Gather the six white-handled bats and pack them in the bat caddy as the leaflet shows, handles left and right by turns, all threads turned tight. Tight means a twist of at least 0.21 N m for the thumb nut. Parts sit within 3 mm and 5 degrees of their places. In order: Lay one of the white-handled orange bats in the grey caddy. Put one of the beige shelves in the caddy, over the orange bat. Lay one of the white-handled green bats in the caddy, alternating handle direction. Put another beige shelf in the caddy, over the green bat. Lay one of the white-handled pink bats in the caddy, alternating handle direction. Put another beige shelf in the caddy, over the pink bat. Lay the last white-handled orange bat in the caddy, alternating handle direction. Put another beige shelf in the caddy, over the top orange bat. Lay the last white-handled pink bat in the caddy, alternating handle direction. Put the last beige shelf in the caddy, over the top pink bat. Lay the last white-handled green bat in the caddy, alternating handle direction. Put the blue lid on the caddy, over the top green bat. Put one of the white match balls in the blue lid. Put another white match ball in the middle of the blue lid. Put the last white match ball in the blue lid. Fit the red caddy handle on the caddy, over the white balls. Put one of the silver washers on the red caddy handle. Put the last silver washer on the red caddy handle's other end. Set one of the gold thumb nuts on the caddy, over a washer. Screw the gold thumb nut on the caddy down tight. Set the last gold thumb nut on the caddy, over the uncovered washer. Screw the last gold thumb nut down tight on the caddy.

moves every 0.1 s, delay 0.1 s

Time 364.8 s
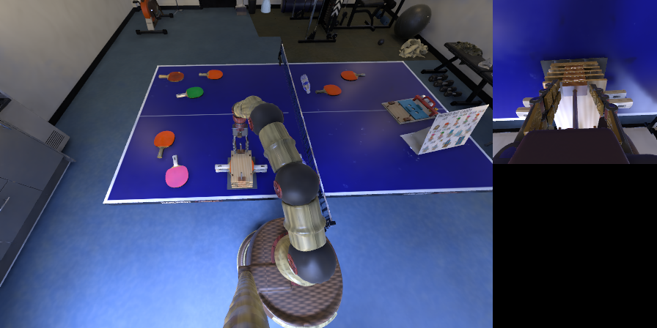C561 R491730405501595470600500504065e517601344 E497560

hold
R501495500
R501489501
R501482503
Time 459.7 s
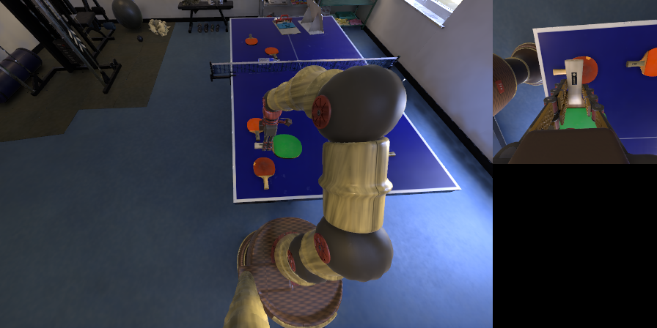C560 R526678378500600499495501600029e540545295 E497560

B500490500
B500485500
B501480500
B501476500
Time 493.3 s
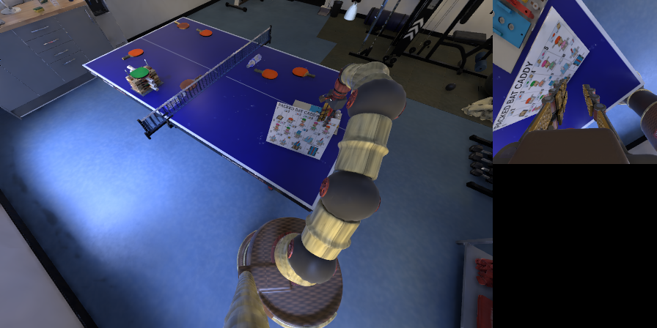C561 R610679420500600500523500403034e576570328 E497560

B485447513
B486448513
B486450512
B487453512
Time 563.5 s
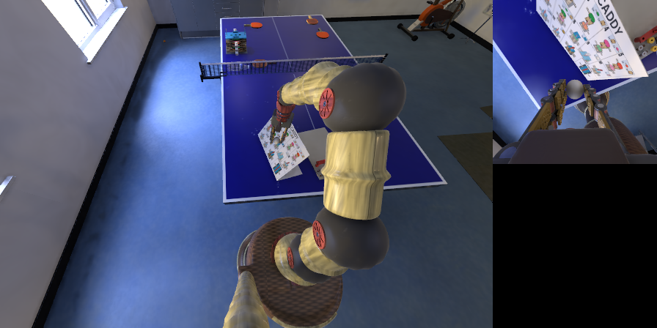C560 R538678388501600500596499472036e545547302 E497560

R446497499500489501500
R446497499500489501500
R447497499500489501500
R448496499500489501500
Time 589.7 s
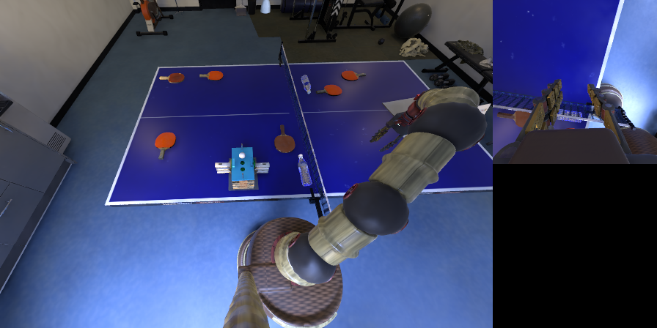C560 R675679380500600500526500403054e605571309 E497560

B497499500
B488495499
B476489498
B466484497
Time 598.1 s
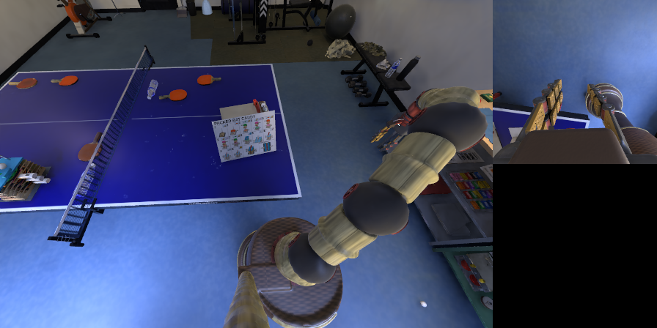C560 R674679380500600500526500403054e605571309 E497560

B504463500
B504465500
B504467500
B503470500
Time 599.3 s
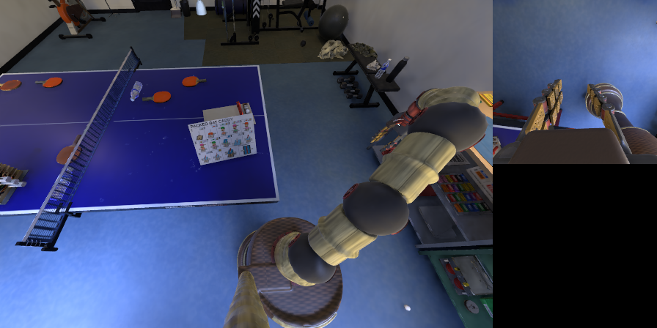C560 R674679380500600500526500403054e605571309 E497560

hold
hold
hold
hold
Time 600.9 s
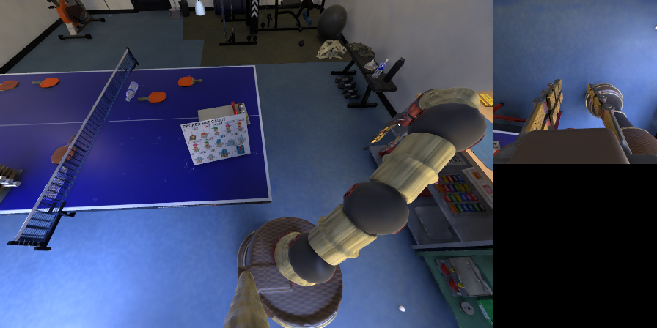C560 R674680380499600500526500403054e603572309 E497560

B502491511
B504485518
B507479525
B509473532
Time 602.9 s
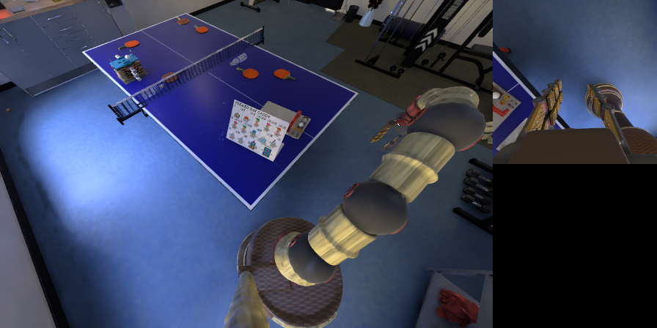C560 R674679380500600500526500403054e603571307 E497560

B524432582
B524433580
B523435578
B522438575
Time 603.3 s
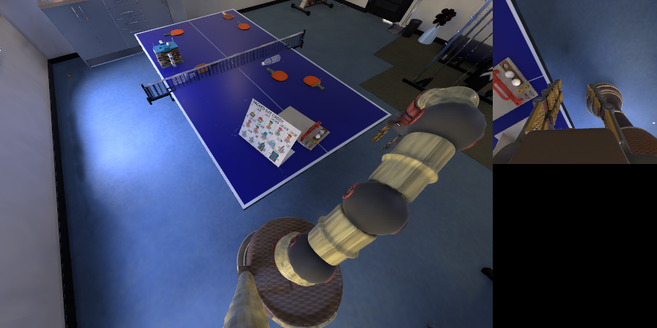C560 R674679380500600500526500403054e603571307 E497560

B521441571
B519444567
B518447563
B516451558
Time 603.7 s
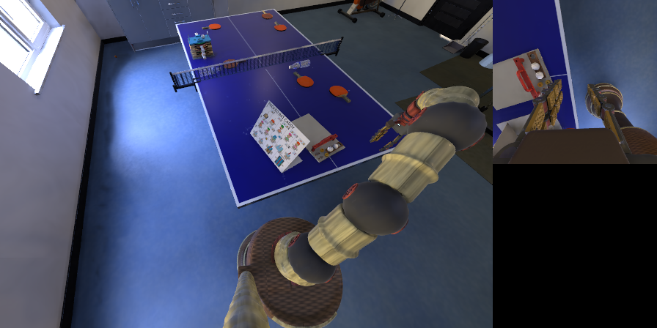C561 R674679380500600500526500403054e603571307 E497560

B514455553
B513460548
B511465542
B509470535
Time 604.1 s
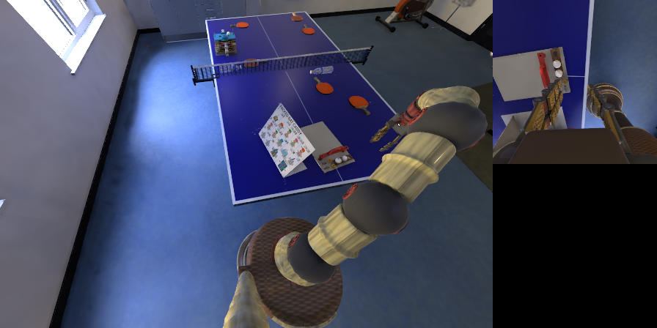C560 R674679380500600500526500403054e603571307 E497560

B508476528
B506481522
B504487516
B502493509
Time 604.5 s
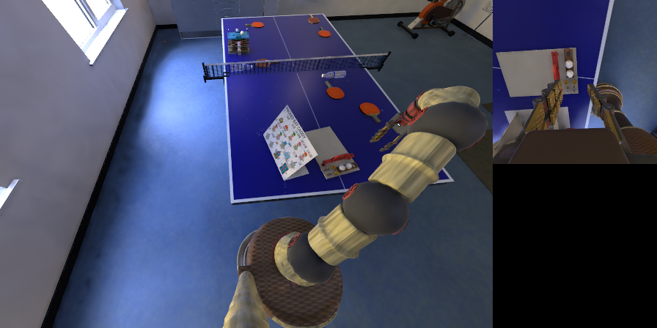C561 R674679380500600500526500403054e604571308 E497560

hold
hold
hold
hold
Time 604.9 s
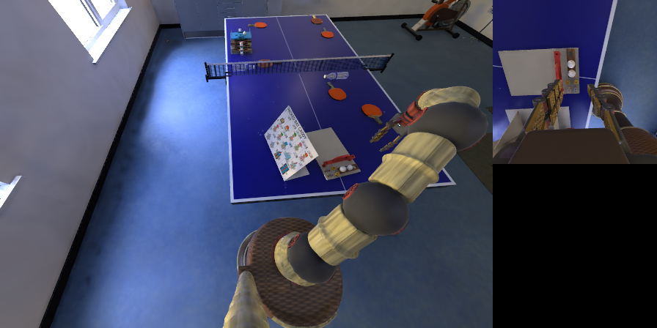C560 R674679380500600500526500403054e605571309 E497560

hold
R500504500
R500510501
R501521503
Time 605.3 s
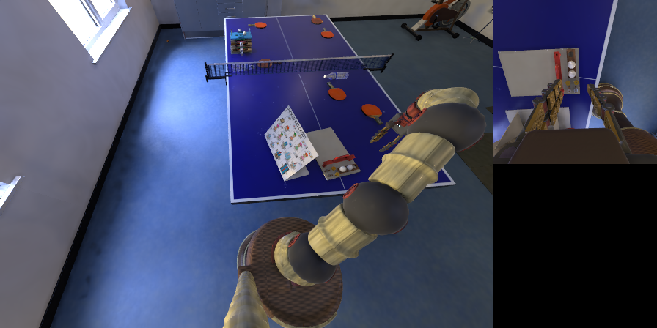C560 R675680380500600500526500403054e606572309 E497560

R503530505
R503540506
R503545506
R503547505
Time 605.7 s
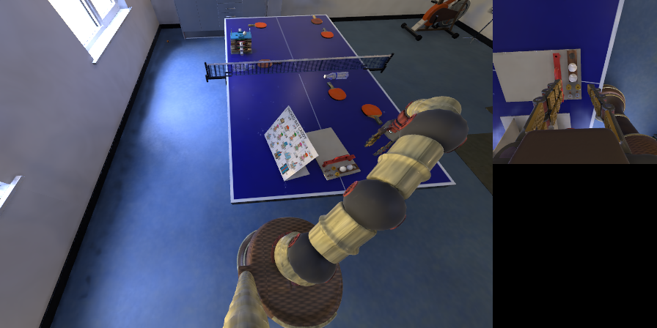C560 R677696383499600500526500403054e609579313 E497560

R502547503
R501548502
R500548501
R499548500
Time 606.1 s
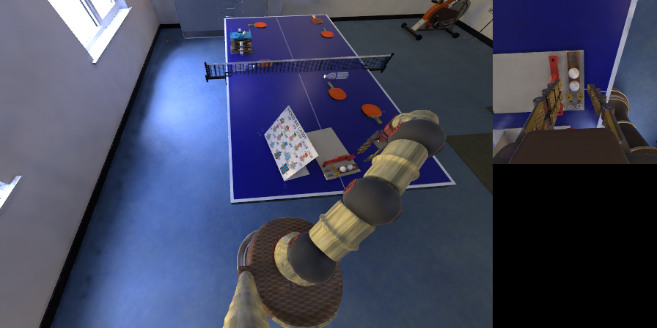C561 R678717384499600499526500403054e614593318 E497560

R499547500
R499542499
R498535499
R498524499
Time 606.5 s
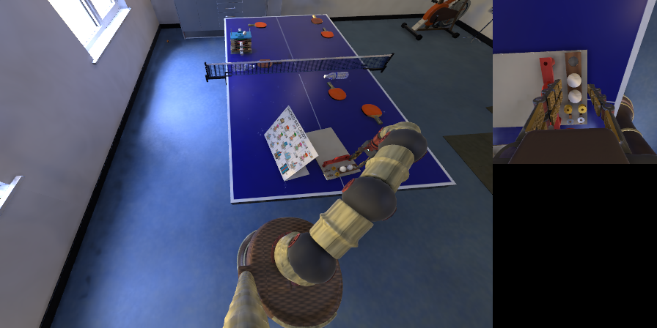C561 R678737385499600500526500403054e617606322 E497560

R498515499
R499505499
R499500498
hold
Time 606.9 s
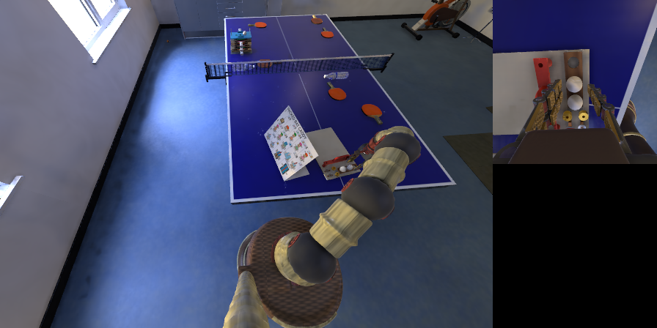C561 R678743385500600500526500403054e618611323 E497560

hold
hold
R499500499
R498501500
R498502500
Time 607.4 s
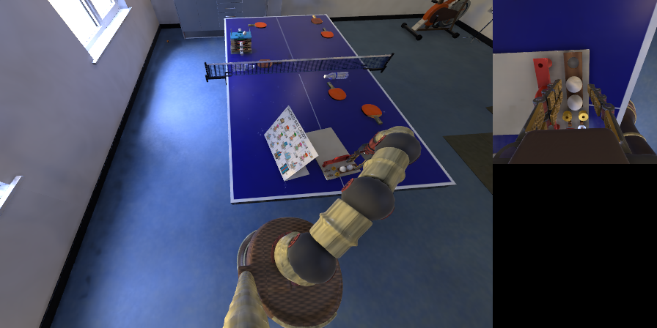C561 R678744385500600500526500403054e618612323 E497560

R498503500500500500500
R498503499
R499503499
R499503499
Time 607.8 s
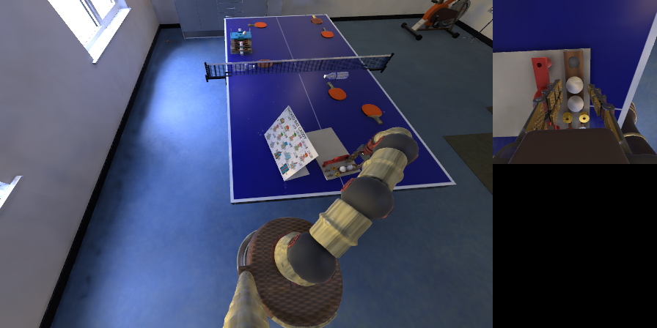C561 R677746385500600500526500403054e618613323 E497560

R499503499
R499503499
R499503499
R499504499
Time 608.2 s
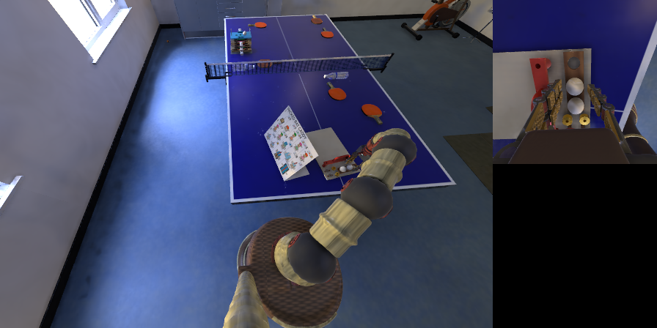C561 R677748385500600500526500403054e619615324 E497560

R499503499
R499503499
R499503499
R499503499
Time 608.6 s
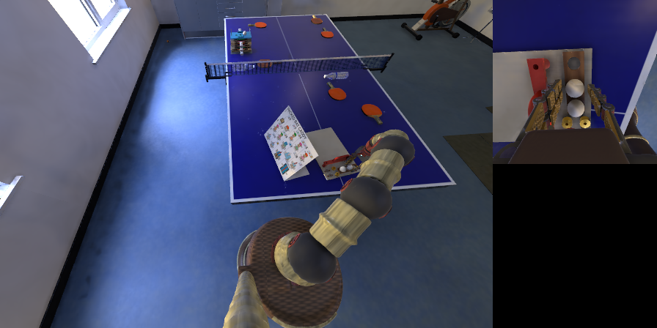C561 R677750385500600500526500403054e619617324 E497560

R499502499
hold
hold
R499498498500500500481
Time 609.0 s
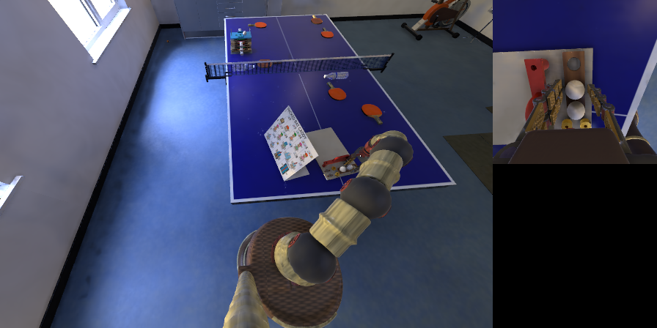C561 R677752385500600500526500403054e619618324 E497560

hold
R499498499
hold
hold
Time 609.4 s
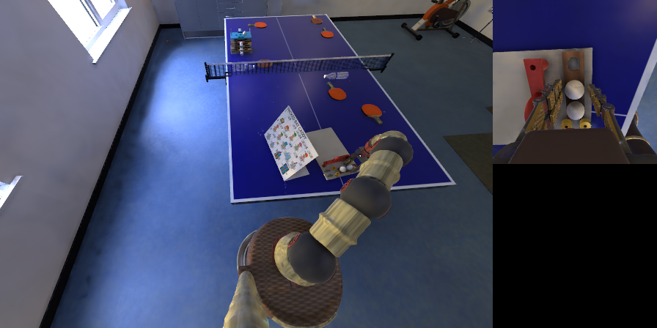C561 R677752385500600500526500403053e619618324 E497560

hold
hold
hold
hold
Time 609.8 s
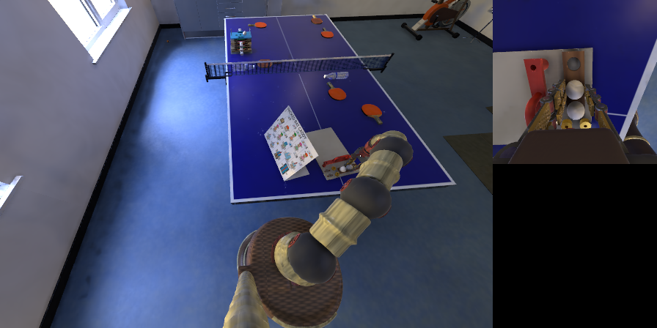C561 R677752385500600500526500403037e619618324 E497560

hold
hold
hold
R499491499
R499482499
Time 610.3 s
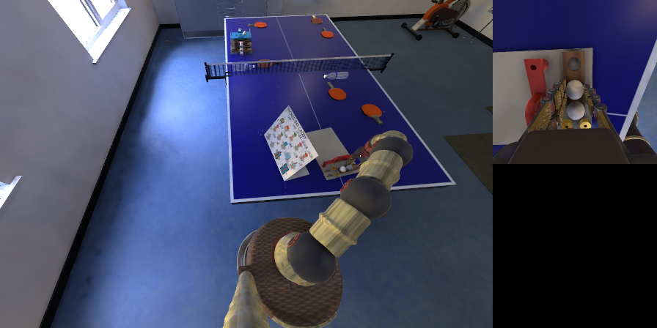C561 R677752385500600500526500403036e619618324 E497560

R499469499
R498459498
R499449499
R499445499
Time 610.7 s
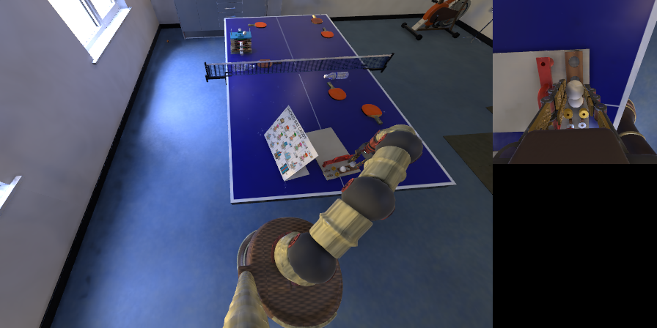C561 R677738385500600500526500403036e617609323 E497560

R499443499
R499443499
R499442499
R499443499
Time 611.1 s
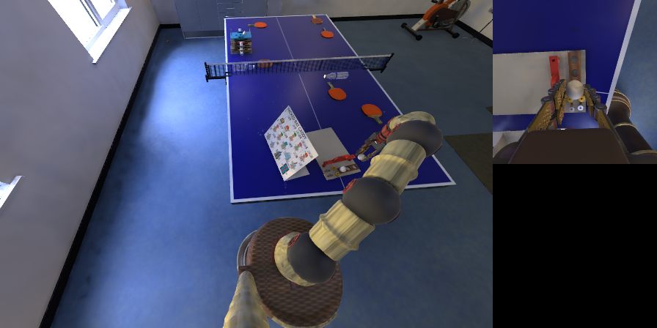C561 R677715385500600500526500403036e614594319 E497560

R497443499
R492444498500499501500
R482451498500496500500
R471459497499494500500
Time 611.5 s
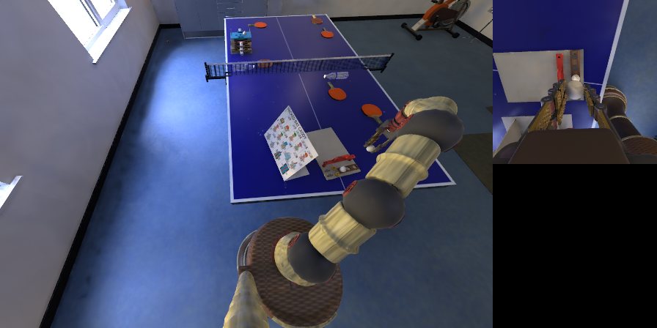C561 R675691385500600501527501404036e609581315 E497560

R458473497499492500500
R449485497499490501500
R444494496499489501500
R445496496500488501500
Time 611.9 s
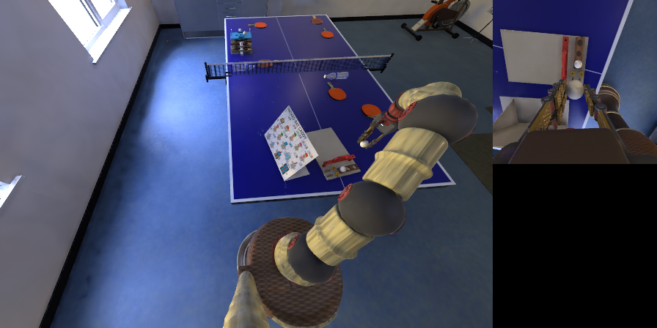C560 R657682384500600500540500408036e598568311 E497560

R445497495500488501500
R444496495500489501500
R444496496500489500500
R444497496500488500500
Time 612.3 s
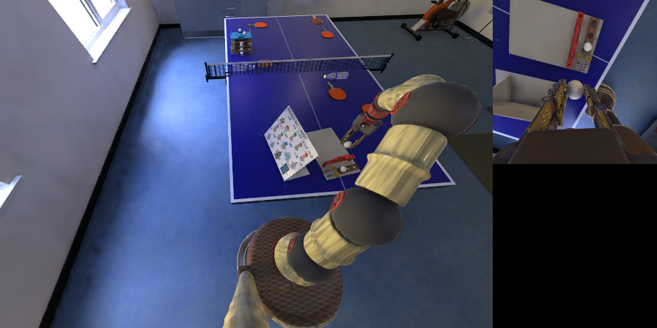C560 R633681383500600500555500416036e585558307 E497560

R444497497500488501500
R444497496499489501500
R445497496499489501500
R445497496500489501500
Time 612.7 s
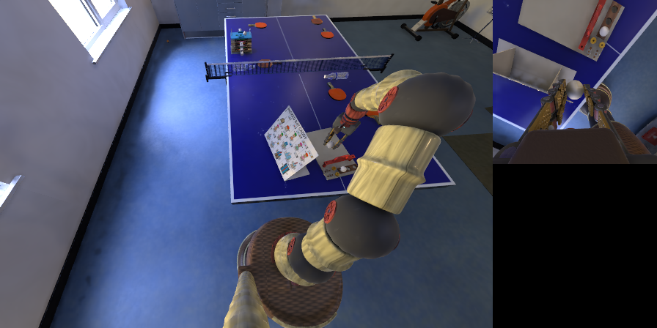C560 R610681382501600500569499427036e573552303 E497560

R444497496500488501500
R444496496500488501500
R444496496500489501500
R445497496500489501500
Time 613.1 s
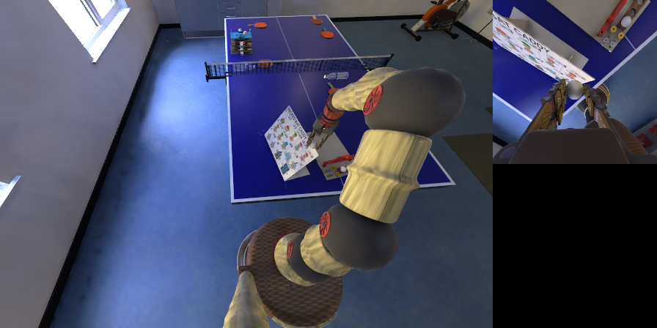C560 R586680380501600500580499440036e563548299 E497560

R445497496500488501500
R445497496500488501500
R445497497500489501500
R445497497500489501500
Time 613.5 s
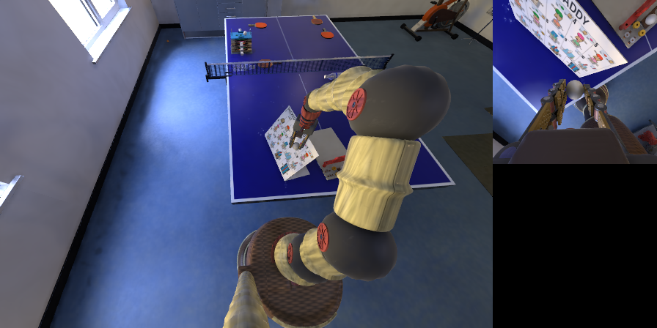C560 R563679379501600500589499455036e554545296 E497560

R445496497500488501500
R445497497500488501500
R446497497500489502500
R446497497500489502500
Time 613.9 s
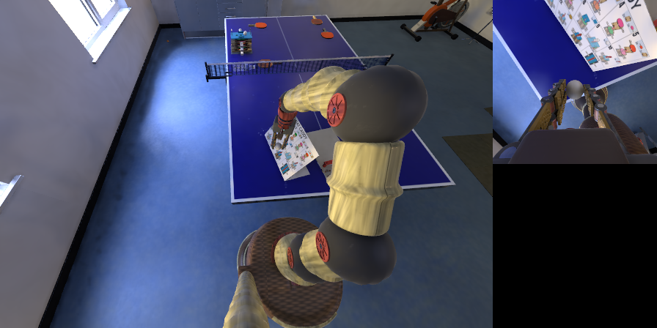C560 R539679378501600500596499471036e545544295 E497560

R446497497500489501500
R446497497500489501500
R446497497500488501500
R447496497500488501500
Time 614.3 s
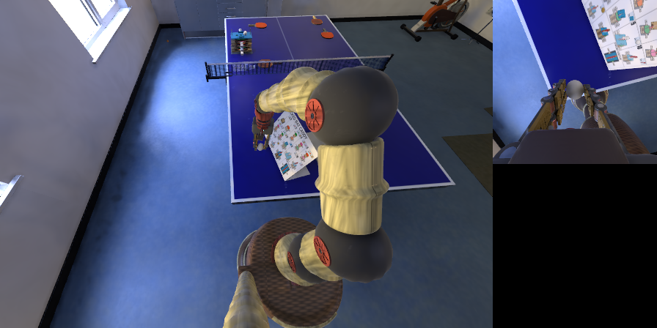C560 R515678376501600500599499488036e537545295 E497560

R452497497499490502500
R460497498500492502500
R473498498500494501500
R483497499500496501500
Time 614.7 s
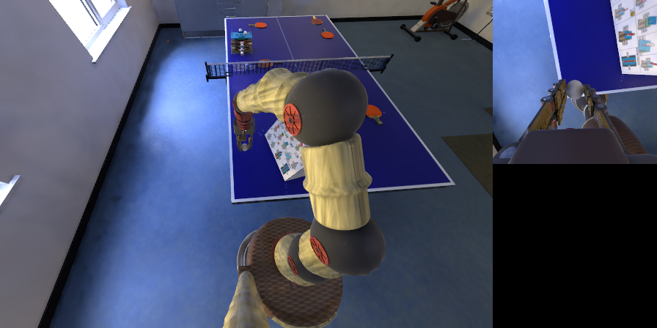C560 R496677375501600500600499502036e529546296 E497560

R493498499
R499498499
hold
hold
